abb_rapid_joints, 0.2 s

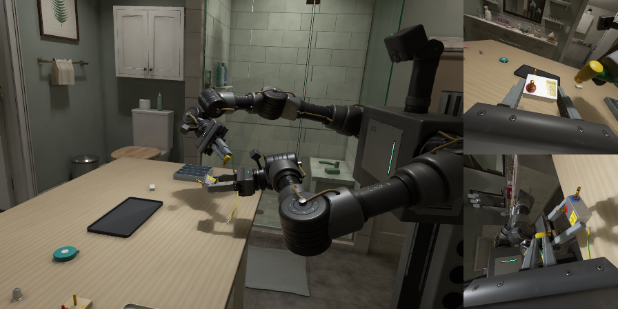R joints 102 4 -113 38 -51 93 -79, 598 -1 206, -53 76 -38, 51 -7 -85, 9. L joints 71 17 -77 114 -52 -96 -49, 629 53 130, 98 -1 -17, -1 -100 4, 60. Torso joints 597. Camera 578 922 454, 0 -97 -26, -100 -2 5
T_ROB_R: MoveAbsJ [101.9,3.7,-113.2,38.5,-51.5,92.9,-79.1], vmax, fine, tool0;
T_ROB_R: g_MoveTo 9.0;
T_ROB_L: MoveAbsJ [70.7,17.3,-76.9,113.6,-51.7,-96.5,-48.9], vmax, fine, tool0;
T_ROB_L: g_MoveTo 59.5;
Set_torso [596.6];

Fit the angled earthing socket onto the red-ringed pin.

T_ROB_R: MoveAbsJ [100.6,4.1,-108.6,41.9,-56.1,88.8,-80.0], vmax, fine, tool0;
T_ROB_R: g_MoveTo 0.3;
T_ROB_L: MoveAbsJ [76.2,15.8,-84.8,116.6,-54.4,-95.5,-41.3], vmax, fine, tool0;
T_ROB_L: g_MoveTo 49.6;
